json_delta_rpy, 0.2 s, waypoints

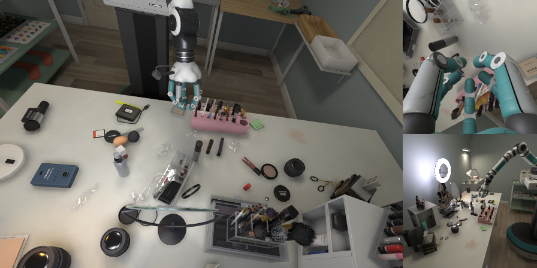R 653 334 186, 35 13 -93, -89 36 -28, 29, tips 0 -22 147, 22 -7 147, 13 18 147, -13 18 146, -21 -7 147. Base. Camera 1131 347 661, -60 8 -80, -5 99 14

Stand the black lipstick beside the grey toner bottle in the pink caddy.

{"arm": {"position": {"x": 10.2, "y": 32.7, "z": 6.2}, "rotation": {"roll": -9.8, "pitch": -6.3, "yaw": 19.2}, "index": {"index_x": 0.1, "index_y": -0.1, "index_z": 0.0}, "middle": {"middle_x": -0.4, "middle_y": 0.0, "middle_z": 0.0}, "ring": {"ring_x": -0.1, "ring_y": 0.0, "ring_z": 0.0}, "little": {"little_x": -0.1, "little_y": -0.1, "little_z": 0.0}}, "base": {"forward": 0.0, "left": 0.1, "turn_left": 0.0}}
